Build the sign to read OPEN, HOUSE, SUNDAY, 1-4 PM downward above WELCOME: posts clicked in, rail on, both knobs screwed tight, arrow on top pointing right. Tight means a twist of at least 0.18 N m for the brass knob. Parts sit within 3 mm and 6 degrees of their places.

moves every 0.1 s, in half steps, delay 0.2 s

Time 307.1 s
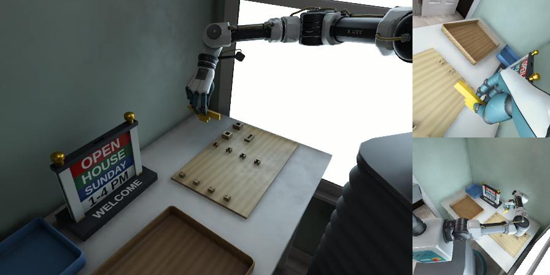C536 R501619454501600500451500413001t516538623i523557624m501553624r490540563l479538555e587554467

R420454448501562502500
R419454449501564502500
R418454447503564503500
R423456449503560503500
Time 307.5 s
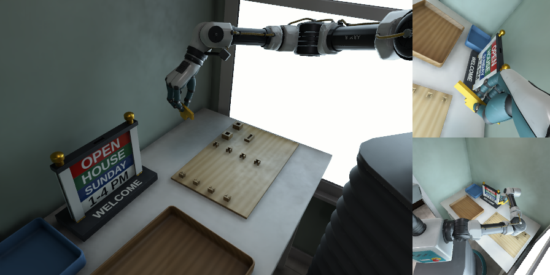C536 R484610444501600499417500444001t516538623i523557624m501553624r490540563l479538555e582568460

R434460456501552502500
R453470465503540501500
R476484479503522501500
hold
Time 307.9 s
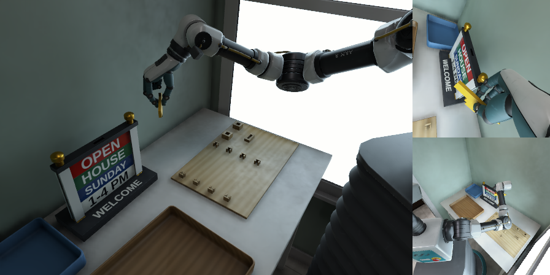C536 R470602435500600500402500478001t516538623i523557624m501553624r490540563l479538555e568584442

R503496501
hold
hold
hold
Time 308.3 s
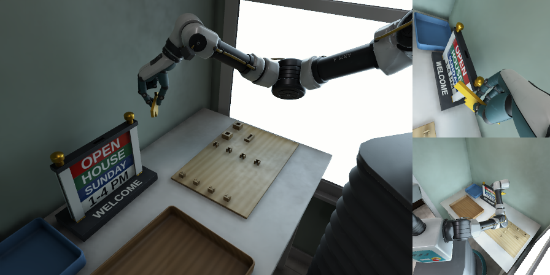C536 R469601435500600500402500482001t516538623i523557624m501553624r490540563l479538555e567584439

B503502500
B511509501
B520516501
B524518501
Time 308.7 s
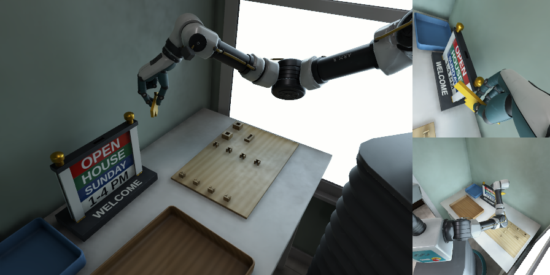C536 R469601433499600500402499481001t516538623i523557624m501553624r490540563l479538555e565585437

B519515501
hold
R509496511
hold
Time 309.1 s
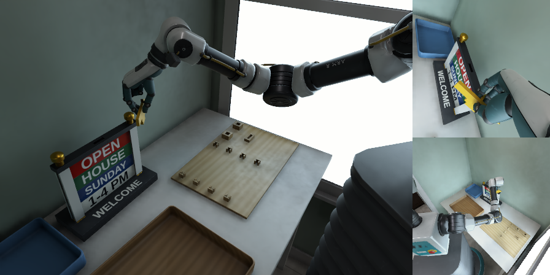C536 R460602422500600501402500481001t516538623i523557624m501553624r490540563l479538555e559585429

hold
hold
hold
hold
